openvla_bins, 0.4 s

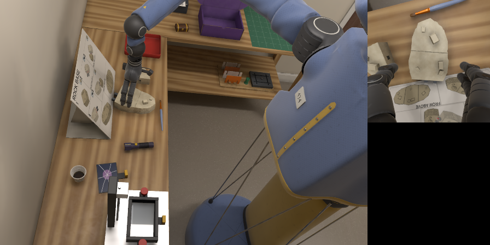R -245 -155 1560, -19 57 80, -21 77 -60, 148, tips 0 -86 176, 15 85 178, -15 84 178. Base. Camera 1290, 18 -58 -79

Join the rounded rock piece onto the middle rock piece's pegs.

127 133 135 128 127 127 248 128 128 128 128 128 128 128 128 128 128 128 128
